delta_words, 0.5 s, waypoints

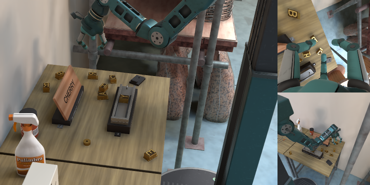R -141 878 1660, -1 93 36, 85 -18 50, 52, tips 0 -34 153, 30 17 153, -30 17 153. Camera 1791, 4 56 83, 100 -6 0

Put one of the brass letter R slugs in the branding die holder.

R down 103 tipaway 0 close 1t500500500i500500500m500501500
